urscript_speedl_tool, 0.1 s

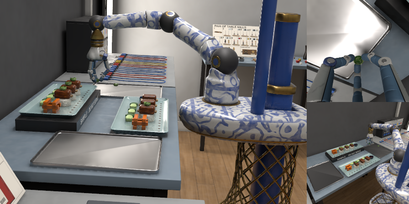R -242 391 1855, 1 100 -1, -100 1 -1, 20, tips 0 -17 145, 17 9 146, -15 7 146. Base. Camera 450, 1 26 97, 100 -5 0

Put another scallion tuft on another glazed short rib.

speedl(in_tool([0.180, -0.117, -0.092, 0.00, 0.00, 0.00]), a=5)
rq_move(247)
set_thumb([0.000, 0.000, 0.000])
set_index([0.000, 0.000, 0.000])
set_middle([0.000, 0.000, 0.000])
set_base([0.000, 0.000, 0.00])
